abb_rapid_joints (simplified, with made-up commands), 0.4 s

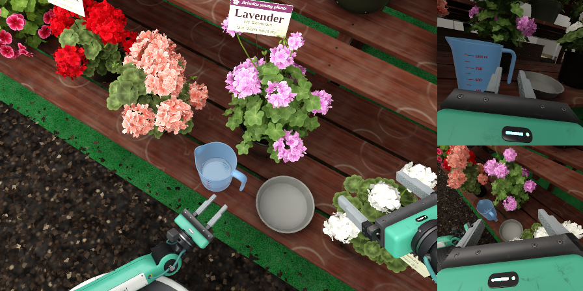R joints 47 51 -21 112 -95 75 -13, 613 -249 746, 48 64 -60, 81 -58 3, 110. L joints -11 1 -29 91 -140 -24 -46, 527 25 369, 97 -21 13, -21 -98 -2, 32. Torso joints 255. Camera 317 -102 1348, 34 21 -92, 53 -85 0
T_ROB_R: MoveAbsJ [46.5,50.9,-21.4,112.2,-95.2,75.2,-13.0], v10, fine, tool0;
T_ROB_R: g_MoveTo 110.0;
T_ROB_L: MoveAbsJ [-11.4,0.7,-28.5,91.3,-139.5,-23.8,-46.0], v10, fine, tool0;
T_ROB_L: g_MoveTo 32.4;
Set_torso [255.1];

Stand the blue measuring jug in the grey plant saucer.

T_ROB_L: MoveAbsJ [-9.2,0.0,-31.1,85.9,-140.9,-30.0,-44.4], v60, fine, tool0;
